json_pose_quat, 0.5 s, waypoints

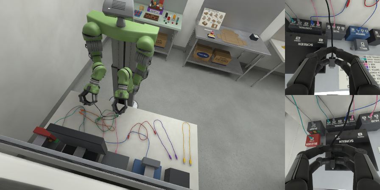R 515 -77 325, 76 -11 -65, 14 99 0, 0, tips 18 -5 128, 18 5 129, -18 11 130, -18 -11 130. L 505 150 335, 76 10 -64, -14 99 0, 0, tips 19 4 146, 18 -5 146, -18 -15 145, -18 14 146. Base. Camera 893 293 1124, -59 -3 -81, -23 96 14
{"right": {"position": [0.515, -0.077, 0.325], "rotation": [0.420, 0.066, 0.905, -0.030], "gripper": 0.000, "thumb": [0.018, -0.005, 0.128], "index": [0.018, 0.005, 0.129], "middle": [-0.018, 0.011, 0.130], "ring": [-0.018, -0.011, 0.130]}, "left": {"position": [0.505, 0.150, 0.335], "rotation": [0.421, -0.062, 0.905, 0.029], "gripper": 0.000, "thumb": [0.019, 0.004, 0.146], "index": [0.018, -0.005, 0.146], "middle": [-0.018, -0.015, 0.145], "ring": [-0.018, 0.014, 0.146]}, "base": [0.000, 0.000, 0.000]}

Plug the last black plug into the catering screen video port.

{"right": {"position": [0.514, -0.078, 0.325], "thumb": [0.019, 0.014, 0.113], "index": [0.018, -0.026, 0.100], "middle": [-0.018, -0.021, 0.101], "ring": [-0.018, 0.021, 0.101]}, "left": {"position": [0.504, 0.150, 0.335], "thumb": [0.019, -0.034, 0.116], "index": [0.018, 0.046, 0.096], "middle": [-0.018, 0.036, 0.104], "ring": [-0.018, -0.037, 0.102]}, "base": [0.000, -0.020, 0.000]}
